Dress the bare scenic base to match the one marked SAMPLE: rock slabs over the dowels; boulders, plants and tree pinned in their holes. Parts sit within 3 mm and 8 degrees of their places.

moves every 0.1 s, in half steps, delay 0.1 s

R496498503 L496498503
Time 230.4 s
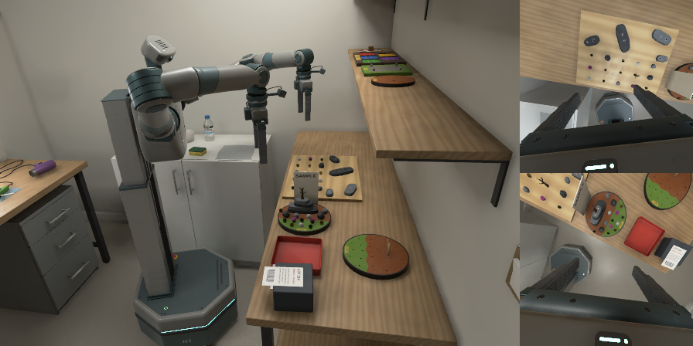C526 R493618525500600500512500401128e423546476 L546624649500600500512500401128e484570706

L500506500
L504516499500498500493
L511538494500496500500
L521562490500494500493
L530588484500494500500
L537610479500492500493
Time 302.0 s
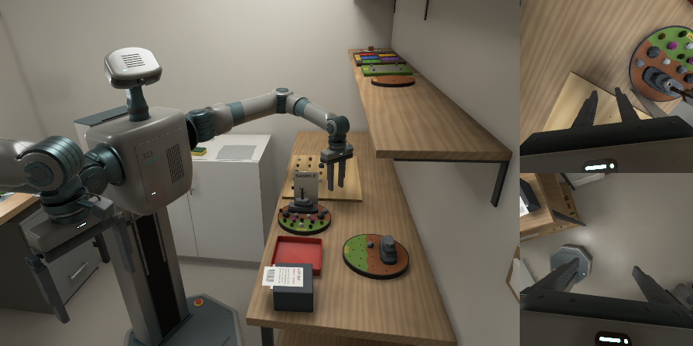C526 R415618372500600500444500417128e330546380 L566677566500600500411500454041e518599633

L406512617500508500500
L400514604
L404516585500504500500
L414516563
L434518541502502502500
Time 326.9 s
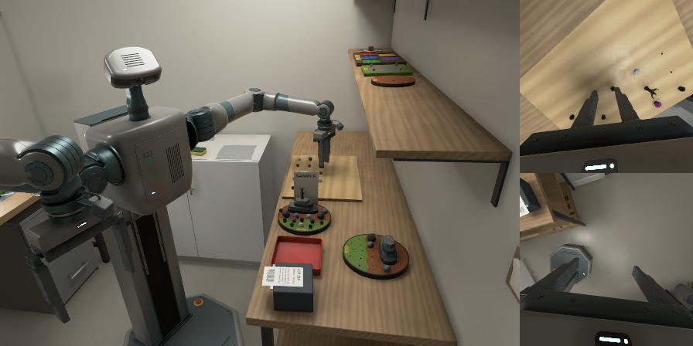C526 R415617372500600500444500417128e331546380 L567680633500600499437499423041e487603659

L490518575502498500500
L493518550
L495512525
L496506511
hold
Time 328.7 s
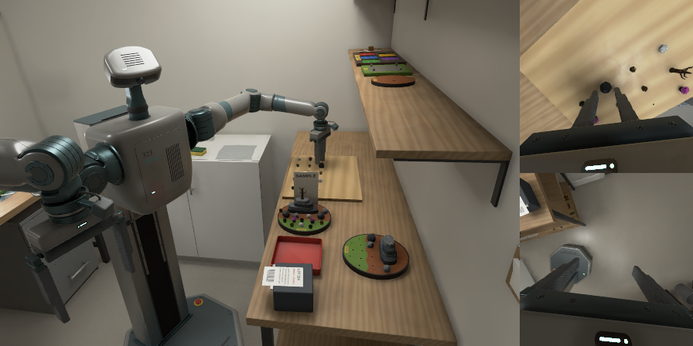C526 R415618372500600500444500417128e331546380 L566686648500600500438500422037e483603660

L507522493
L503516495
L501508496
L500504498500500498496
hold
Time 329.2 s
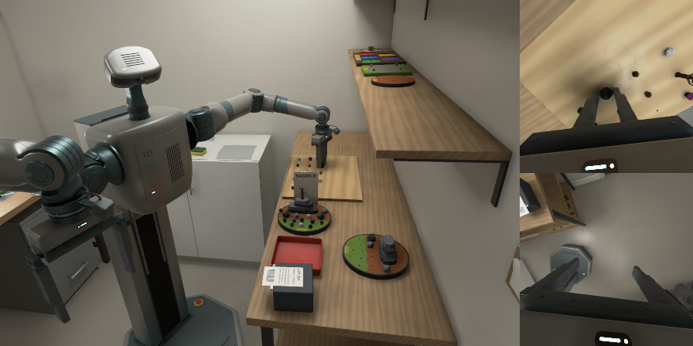C526 R415618372500600500444500417128e331546380 L568690646500600500438500422035e486603659

L498498500500500500496
hold
L498498498500500500496
hold
hold
L498494500
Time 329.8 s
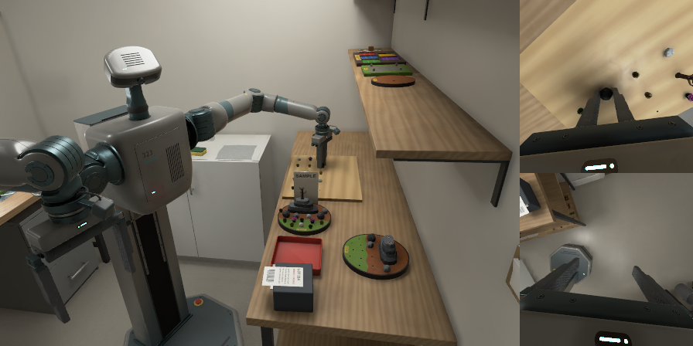C526 R415618372500600500444500417128e331546380 L568691646500600500438500422030e486603659

L498490500
L498484500
L498478498
L498462488
L499448472
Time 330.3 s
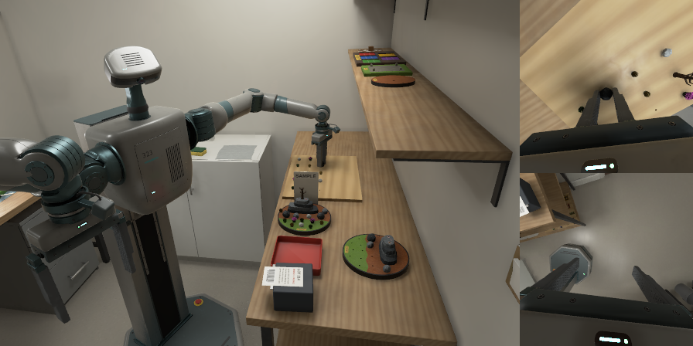C526 R415618372500600500444500417128e331546380 L568688646500600500438500422030e485603659

L500442435
L501444398
L503456365
L504468349
L505482340
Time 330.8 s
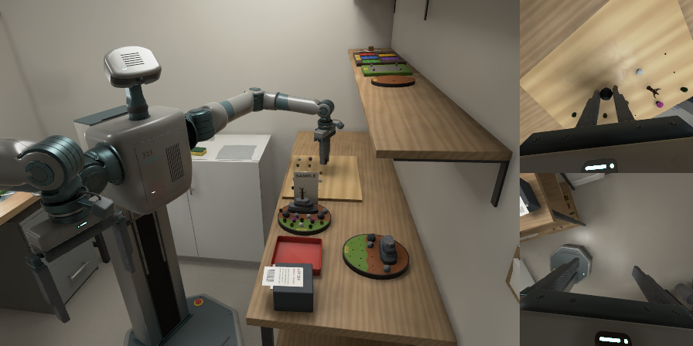C526 R415618372500600500444500417128e331546380 L569678628500600501438501422030e488602658

L504490338498502500500
L504492336
L504494336498502500500
L504496336
Re500500500 L504496336e587488421
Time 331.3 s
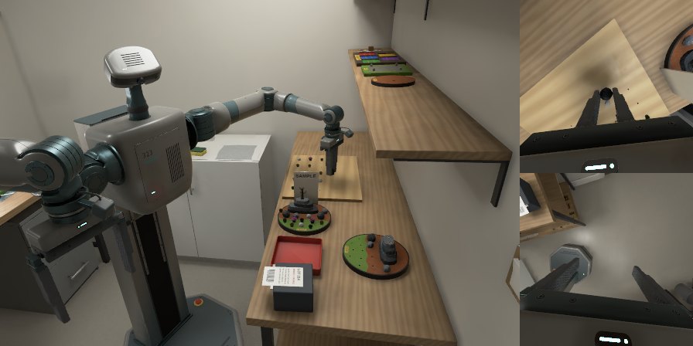C526 R415618372500600500444500417128e331546380 L570676594500600501437501422030e502600648

L504496336498502500500
L504494338
L504496338
L504496338500502500500
L504498336e579486377
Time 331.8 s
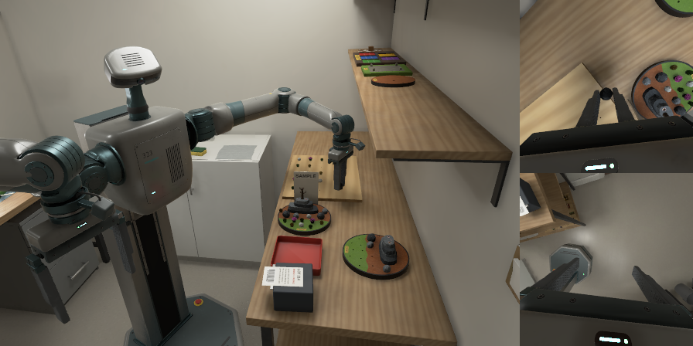C526 R415618372500600500444500417128e330546380 L572676559500600500436500423030e521598630

L504496336
L506496336498502498500
L504496338
L504496338498504498500
L504496338e543496351
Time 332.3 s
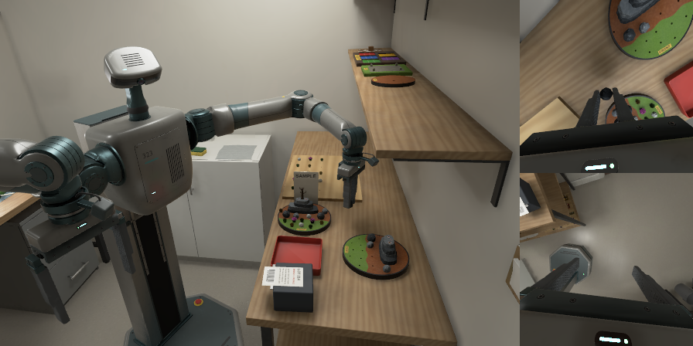C526 R415618372500600500444500417128e330546380 L573675524500600500435500424030e536596603

L504496338e536498345
L504498338e525496343
L504500338
L505504340500502498500
L505512344
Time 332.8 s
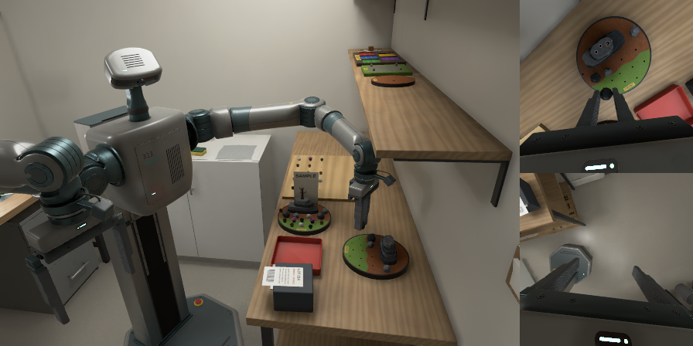C526 R415618372500600500444500417128e330547380 L575676490499600500435500424030e543595571

L505522355
L504534379
L503544410
L502544445e483528430
L501538473
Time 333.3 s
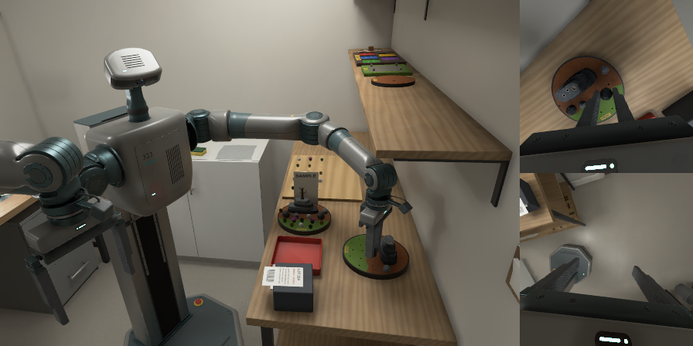C526 R415618371500600500444500417128e330547380 L576682462500600501434500425030e541601540

L500522492
hold
hold
hold
hold
hold
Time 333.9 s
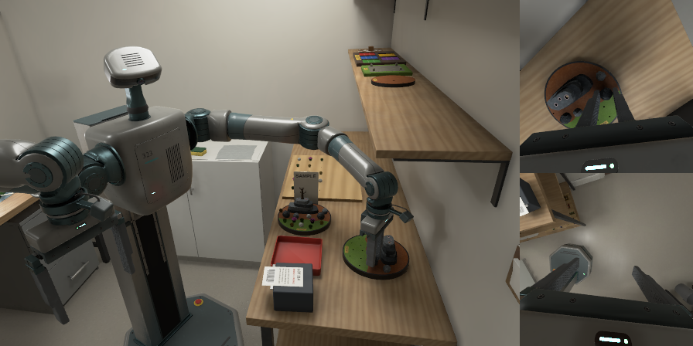C526 R415618371500600500444500417128e330546380 L576686460500600500434500425030e540603536

hold
L501500506
hold
hold
L499498504
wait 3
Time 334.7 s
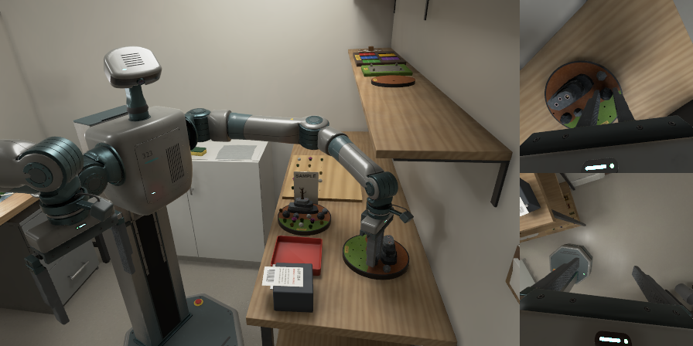C526 R415618372500600500444500417128e330546380 L576686460500600500434500425030e540603536

hold
L500500502
L500502502
L498506502
L498508502
L498510502
L498510502
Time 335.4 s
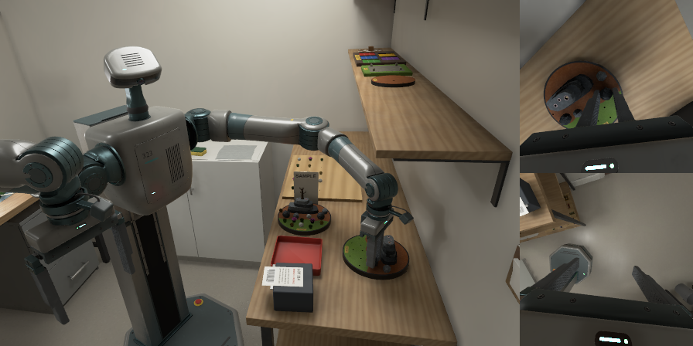C526 R415618372500600500444500417128e330546380 L576687460500600500434500425030e540604536

L498510502
L499508504
hold
hold
hold
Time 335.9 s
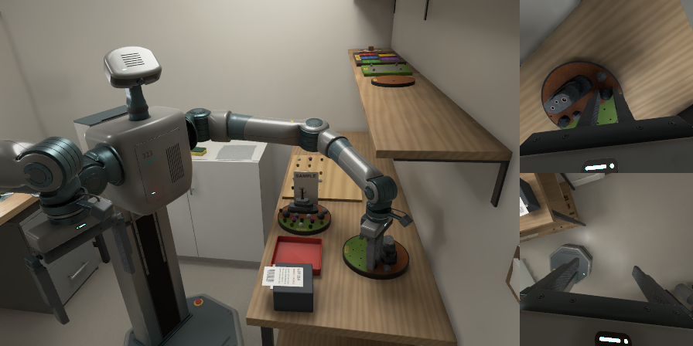C526 R415618372500600500444500417128e330546380 L576690460500600500434500425030e540605536

L498498502500500500510
L498498502500500500505
hold
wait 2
L500486502
L501470504
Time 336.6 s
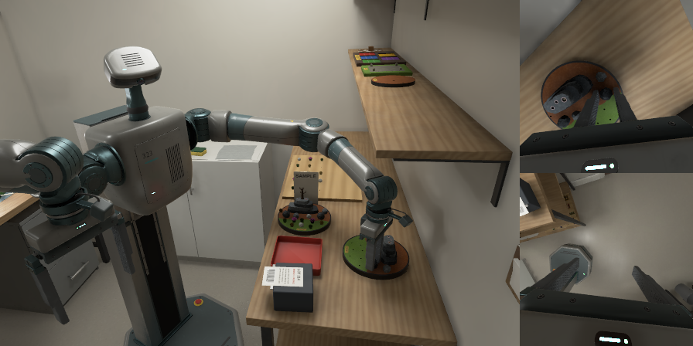C526 R415618372500600500444500417128e330546380 L576690460500600500434500425035e540605536

L500446508
L499428518
Re504498499 L499424547498498500500e511456549
L499432582500496502500e515458581
L498450616500494502500e517466613
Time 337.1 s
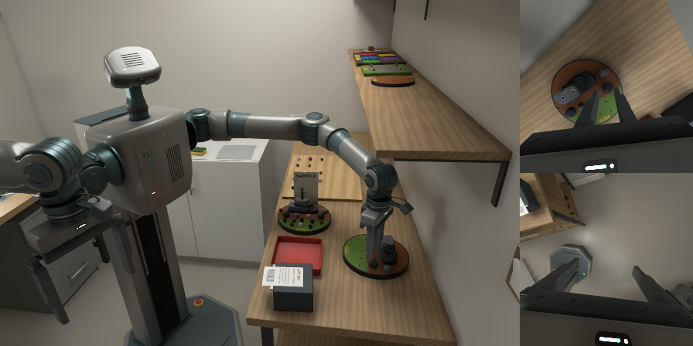C526 R415618371500600500444500417128e330546380 L576679463501600500434500425035e541600540

L496466639500492502500e513474634
L494484652500488500500
L491496656500484500500
L489506657500482502500
L488510655500482502500
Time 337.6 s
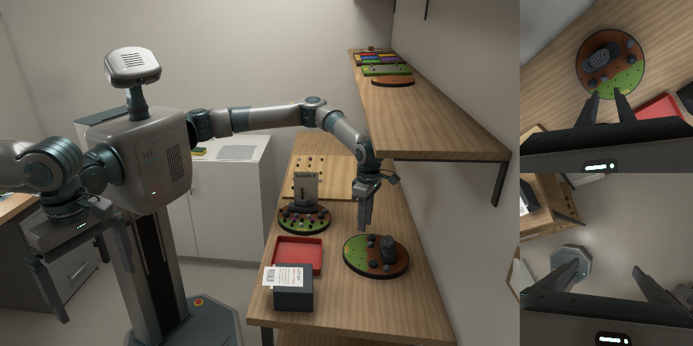C526 R415618372500600500444500417128e330546380 L575672490501600500439500420035e543594569

L487512655500480502500
L485512656500480502497e465504637
L483512656500480502500e459504630
L480510654500480502500e452502625
L480512654502480502500
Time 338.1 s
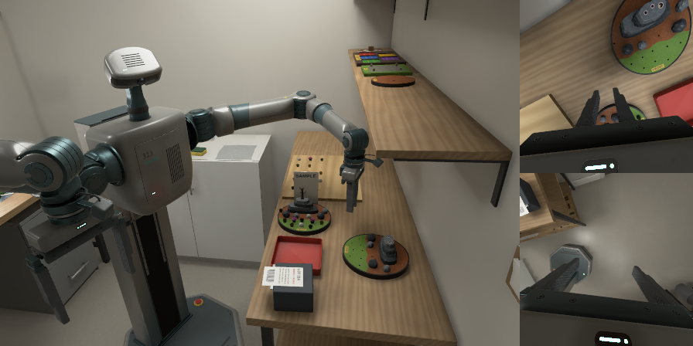C526 R415618372500600500444500417128e330546380 L573675523500600499451500413032e537595600

L478512653502480500500
L478512653500478500500
L476512653500478500497
L474512653500480502500
L472512652502482500500
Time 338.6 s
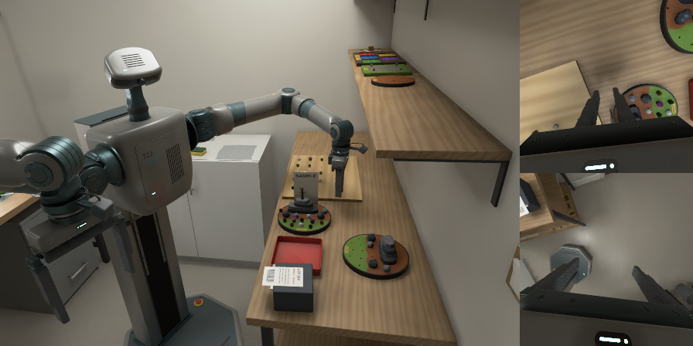C526 R415618372500600500444500417128e330546380 L569678556500600499466500406029e523598627

L470512652502484500500
L467514651502486500500
L468514644500488502500
L469516636500490500500
L473518617
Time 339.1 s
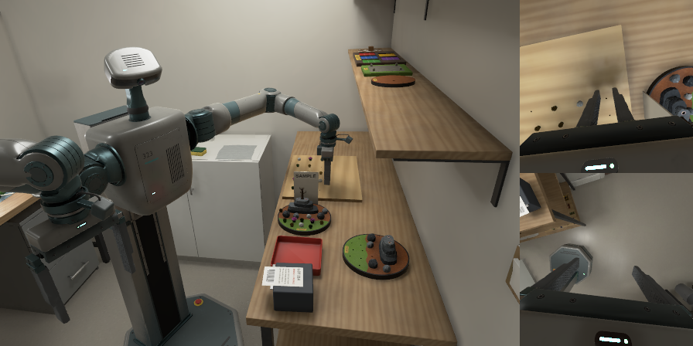C526 R415618372500600500444500417128e330546380 L563681588500600500477500403029e503601648

L475520596502496500500
L482518568
L488516545
L492512524
hold
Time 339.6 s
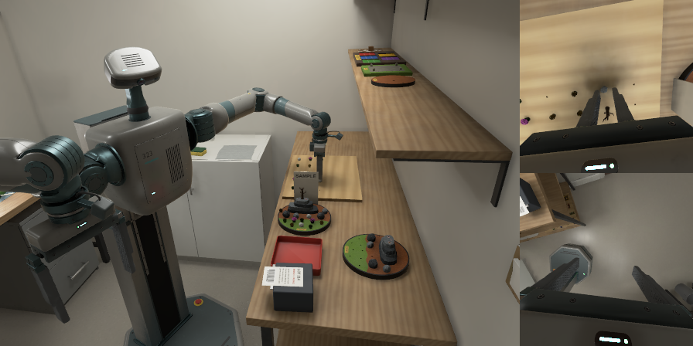C526 R415618372500600500444500417128e331546380 L558685607500600500480500402029e491602656

hold
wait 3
L498498498
L497498496
hold
hold
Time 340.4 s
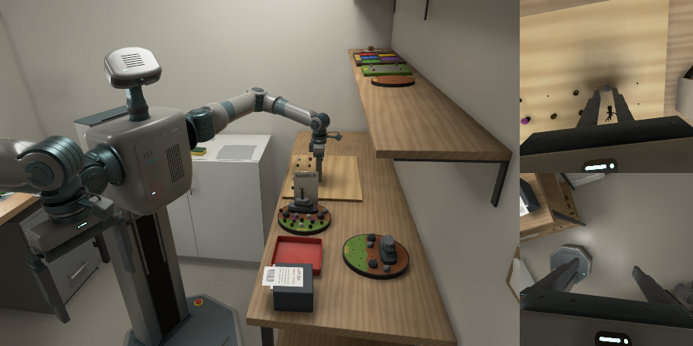C526 R415618372500600500444500417128e331546380 L558686608500600500480500402029e490602657

hold
L500504498
L504510497500500500496
L506516499
L506518499
L504514499
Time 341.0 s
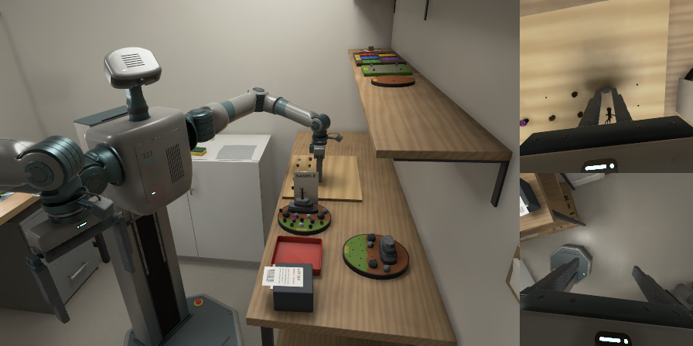C526 R415618372500600500444500417128e331546380 L558688608500600500480500402025e491602656

L504510497
L502506500
L500502500500500500496
L498500500
L498498500500500500496
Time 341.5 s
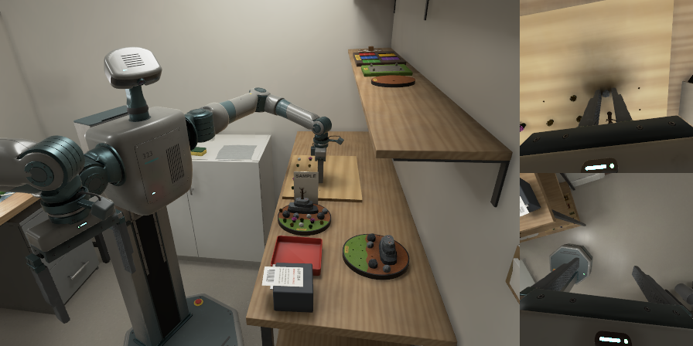C526 R415618372500600500444500417128e331546380 L560690607500600500480500402021e493602655

hold
L496500501500500500496
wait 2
L496498501
L496494501
L496486501
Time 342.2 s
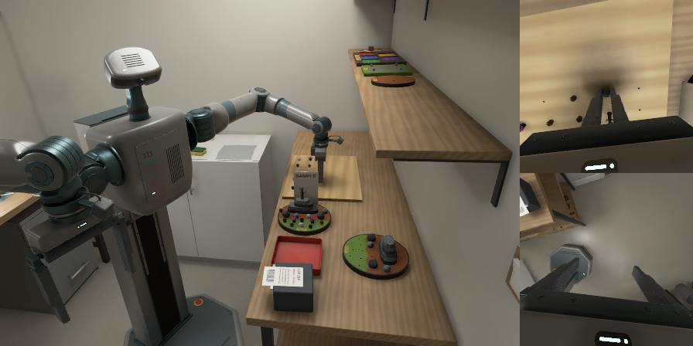C526 R415618372500600500444500417128e331546380 L560690607500600500480500402018e493602655

L498478498
L499466486
L504456467
L511454431
L517456397
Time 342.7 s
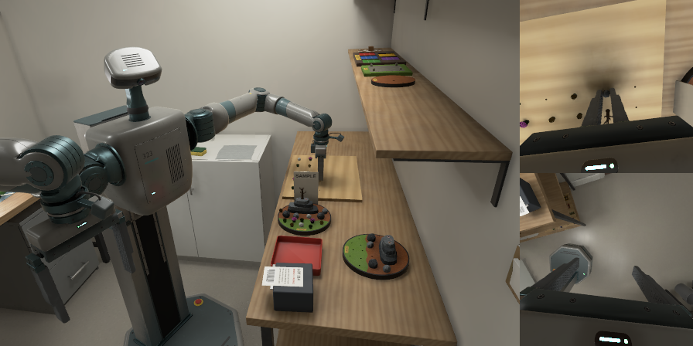C526 R415618372500600500444500417128e331546380 L560686605500600500480500402018e493602655

L522464370
L524472355e592488428
Re502496500 L522478349e596482415
L522482345498502500500
L522484345
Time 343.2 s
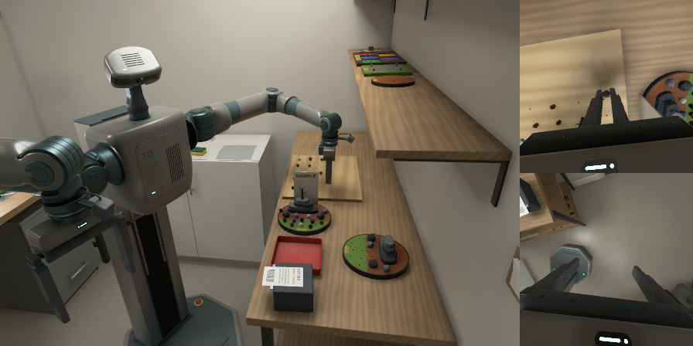C526 R415618372500600500444500417128e331546380 L565679579500600501480501402018e509600642

L522486345
L522488345500502498500
L520488346
L518488346498502498500e571484371
L518486346498502498500e563486370
